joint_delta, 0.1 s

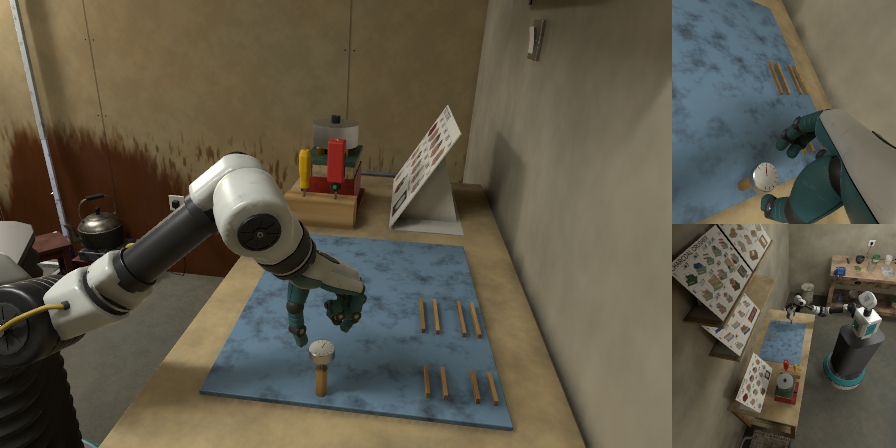R joints 58 34 76 43 -95 -21, 619 -442 121, 0 0 -100, 95 30 0, 50, tips 15 14 124, 24 79 125, 6 79 125, -10 40 66, -22 40 59. Torso joints 248. Base. Camera 443 -940 505, 33 86 -40, 94 -34 3

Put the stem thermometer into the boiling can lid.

R489501498502512497501t500500500i500500500m500500500r500500500l500500500 B500500500
